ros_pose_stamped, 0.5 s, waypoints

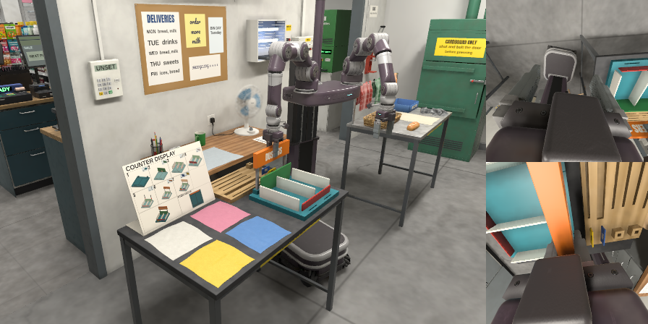R 164 -494 199, 0 -1 -100, -96 -26 0, 26. L 457 -24 293, 0 0 -100, 0 -100 0, 94. Base. Camera 1468 -1557 832, -77 52 -37, 56 83 -1
right_pose: {position: {x: 0.1640, y: -0.4945, z: 0.1995}, orientation: {x: 0.795, y: -0.606, z: 0.002, w: 0.003}}
right_gripper: {position: 0.0261}
left_pose: {position: {x: 0.4574, y: -0.0240, z: 0.2933}, orientation: {x: -1.000, y: 0.000, z: 0.001, w: 0.000}}
left_gripper: {position: 0.0940}
base: {forward: 0.0000, left: 0.0000, turn_left: 0.000}

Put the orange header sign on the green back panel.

right_pose: {position: {x: 0.1641, y: -0.4940, z: 0.1982}, orientation: {x: 0.796, y: -0.606, z: 0.001, w: 0.002}}
right_gripper: {position: 0.0401}
left_pose: {position: {x: 0.4580, y: -0.0257, z: 0.2934}, orientation: {x: -1.000, y: 0.000, z: 0.001, w: 0.002}}
